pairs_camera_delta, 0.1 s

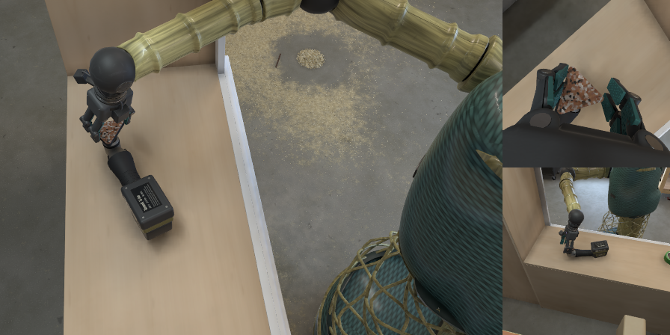R -327 -103 1245, -28 35 89, 73 -53 44, 69. Camera 1846, 5 -58 -81

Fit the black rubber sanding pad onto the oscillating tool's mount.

position x=+1 y=+0 z=-1 rotation rx=+0.2 ry=+2.6 rz=+3.1 grip=-10
